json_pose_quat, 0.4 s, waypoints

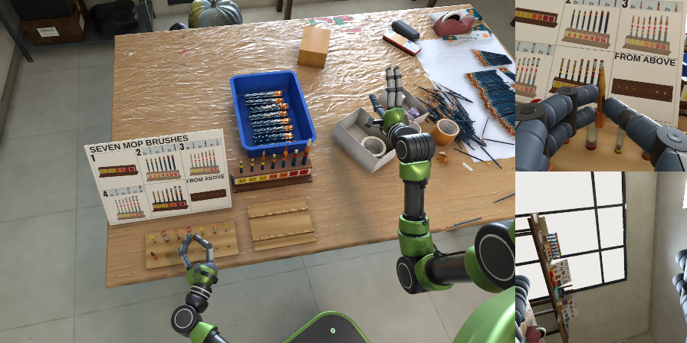R 598 -461 1160, 88 -41 26, -24 11 97, 126, tips 0 -75 146, 12 74 147, -12 74 147. L 609 210 864, 96 -27 -1, -27 -96 0, 3, tips 0 10 145, 12 -10 147, -12 -11 147. Base. Camera 195 296 1912, 41 -32 -85, -57 -82 3
{"right": {"position": [0.598, -0.461, 1.160], "rotation": [0.669, 0.513, 0.327, 0.427], "gripper": 0.126, "thumb": [0.000, -0.075, 0.146], "index": [0.012, 0.074, 0.147], "middle": [-0.012, 0.074, 0.147]}, "left": {"position": [0.609, 0.210, 0.864], "rotation": [0.095, 0.703, -0.097, 0.698], "gripper": 0.003, "thumb": [0.000, 0.010, 0.145], "index": [0.012, -0.010, 0.147], "middle": [-0.012, -0.011, 0.147]}, "base": [0.000, 0.000, 0.000]}

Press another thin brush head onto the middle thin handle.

{"right": {"rotation": [0.669, 0.512, 0.328, 0.427]}, "left": {"position": [0.649, 0.064, 0.914], "rotation": [0.107, 0.699, -0.107, 0.699], "gripper": 0.000, "thumb": [0.000, 0.003, 0.143], "index": [0.012, -0.005, 0.145], "middle": [-0.012, -0.004, 0.144]}}
